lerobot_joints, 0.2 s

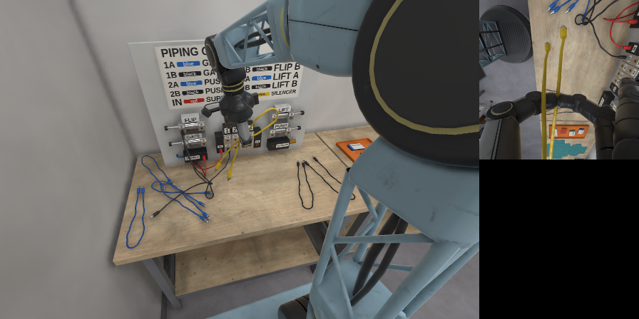R joints -2 0 5 107 -11 73 13, 559 11 362, 3 -18 -98, 100 -5 4, 0, tips 0 -13 157, 30 108 170, 0 5 158, -30 94 176. Torso joints 468. Base. Head -16 40. Camera 21 180 749, 74 -21 -64, -28 -96 0
{"j1.pos": -2.0, "j2.pos": -0.2, "j3.pos": 4.9, "j4.pos": 107.2, "j5.pos": -10.7, "j6.pos": 72.9, "j7.pos": 13.3, "grip.pos": 0, "thumb_x.pos": 0.0, "thumb_y.pos": -13.3, "thumb_z.pos": 157.1, "index_x.pos": 30.3, "index_y.pos": 107.9, "index_z.pos": 170.4, "middle_x.pos": 0.0, "middle_y.pos": 4.8, "middle_z.pos": 158.5, "ring_x.pos": -30.3, "ring_y.pos": 94.3, "ring_z.pos": 176.5, "t1.pos": 468.3, "forward.pos": 0.0, "left.pos": 0.0, "turn_left.pos": 0.0, "pan.pos": -16.1, "tilt.pos": 40.0}

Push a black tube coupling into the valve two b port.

{"j1.pos": -2.1, "j2.pos": -0.1, "j3.pos": 5.0, "j4.pos": 106.9, "j5.pos": -10.5, "j6.pos": 73.7, "j7.pos": 14.3, "grip.pos": 0, "thumb_x.pos": 0.0, "thumb_y.pos": 2.5, "thumb_z.pos": 146.2, "index_x.pos": 30.3, "index_y.pos": 108.4, "index_z.pos": 170.0, "middle_x.pos": 0.0, "middle_y.pos": -19.5, "middle_z.pos": 141.5, "ring_x.pos": -30.3, "ring_y.pos": 94.3, "ring_z.pos": 176.4, "t1.pos": 468.3, "forward.pos": 0.1, "left.pos": 0.0, "turn_left.pos": 0.0, "pan.pos": -16.1, "tilt.pos": 40.0}
